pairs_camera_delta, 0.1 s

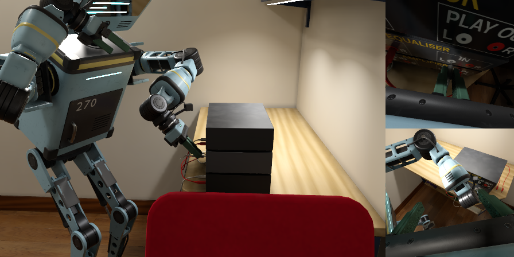R -236 -247 1078, 67 47 58, 59 13 -79, 110. L 16 82 1148, 68 71 17, -8 30 -95, 11. Base. Camera 551, -1 -95 -32

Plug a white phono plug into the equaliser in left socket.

R: position x=+0 y=+0 z=+0 | L: position x=+2 y=+1 z=+0 rotation rx=+0.0 ry=-0.2 rz=+0.0 grip=-10 | base forward=+0 left=+0 turn_left=+0.0
